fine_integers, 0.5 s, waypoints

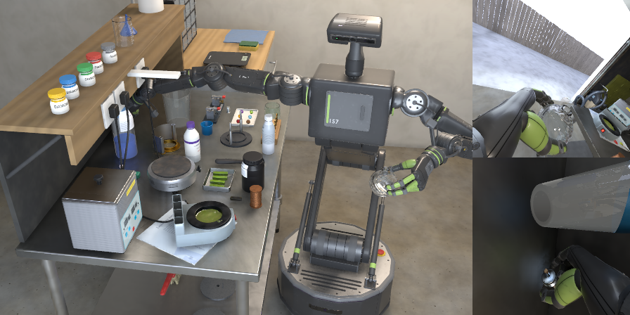R 13 -954 818, -58 -37 -72, 68 -70 -19, 26, tips 15 18 124, 15 75 125, 6 43 74, -10 40 66, -21 39 60. L 460 169 990, 21 -88 -42, -97 -23 0, 74, tips 15 1 124, 23 -88 126, 5 -89 126, -11 -43 56, -22 -41 51. Base. Camera 1817 164 1873, -81 -28 -52, -31 95 -2
1264,-95423,81829,25743,11573,-11206,2600,1521,1833,12433,1492,7534,12527,610,4332,7370,-1005,3979,6609,-2094,3887,5988,46030,16920,98959,17200,-13703,11035,7438,1473,59,12424,2327,-8830,12556,537,-8927,12562,-1054,-4314,5621,-2203,-4150,5082,0,0,0

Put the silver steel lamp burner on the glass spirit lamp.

1287,-95408,81724,25757,11590,-11213,1467,1531,2581,12436,1539,6590,12560,582,4340,7303,-1013,3998,6545,-2155,3962,5943,46025,16984,98952,17238,-13647,11104,5930,1733,-4047,11929,2161,-6661,12364,564,-6842,12229,-982,-4256,5589,-2165,-4152,5080,-27,-33,6
